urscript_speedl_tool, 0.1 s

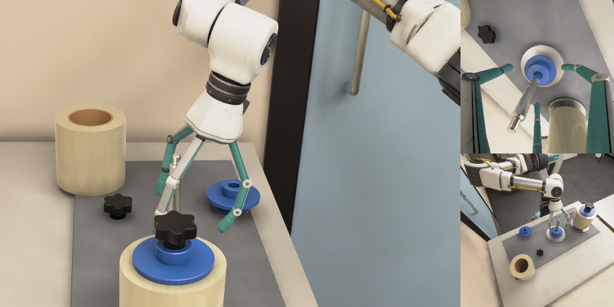R -33 582 988, -26 96 -1, 53 13 -84, 120, tips 0 -66 199, 57 33 199, -58 34 200. Base. Camera 1524, 3 43 90, 100 -7 0

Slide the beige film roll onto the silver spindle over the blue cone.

speedl(in_tool([-0.045, -0.044, -0.220, -0.06, 0.09, -0.18]), a=5)
rq_move(38)
set_thumb([0.000, -0.057, 0.000])
set_index([0.050, 0.028, 0.001])
set_middle([-0.049, 0.023, 0.001])
set_base([0.000, 0.000, 0.00])
